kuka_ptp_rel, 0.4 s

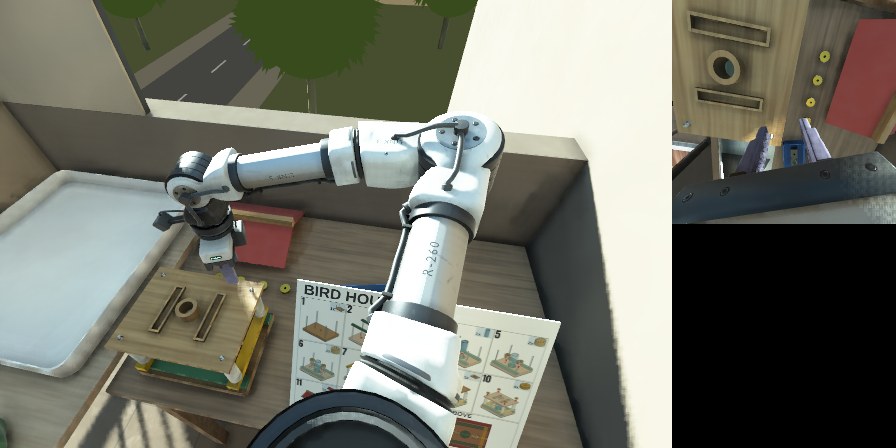R joints 24 105 -96 119 -80 78 -15, 592 245 206, 1 0 -100, 95 30 1, 42. Torso joints 667. Base. Camera 250 7 718, 68 6 -73, 9 -100 0

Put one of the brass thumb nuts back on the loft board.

PTP_REL {A1 6.30, A2 -4.29, A3 -3.64, A4 -5.07, A5 -4.17, A6 -0.96, A7 -27.08}
